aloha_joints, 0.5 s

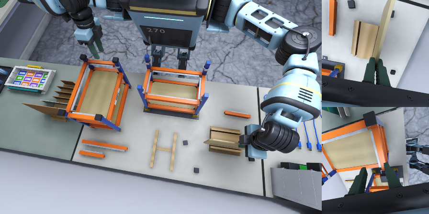R joints 151 65 -94 137 -68 95 -18, 341 -258 328, 20 1 -98, -98 -2 -20, 39. L joints 130 45 -114 66 -75 84 109, 604 402 200, 0 1 -100, 100 3 0, 5. Torso joints 435. Base. Camera 720 115 834, -33 -11 -94, -19 98 -5
[2.275, 0.788, -1.992, 1.155, -1.302, 1.469, 1.906, 0.05, 2.643, 1.130, -1.648, 2.391, -1.189, 1.654, -0.323, 0.36, 0.435, 0.000, 0.000, 0.000]

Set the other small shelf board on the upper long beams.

[2.275, 0.790, -1.991, 1.156, -1.302, 1.469, 1.905, 0.00, 2.643, 1.127, -1.648, 2.391, -1.189, 1.654, -0.320, 0.36, 0.435, -0.048, 0.054, 0.000]
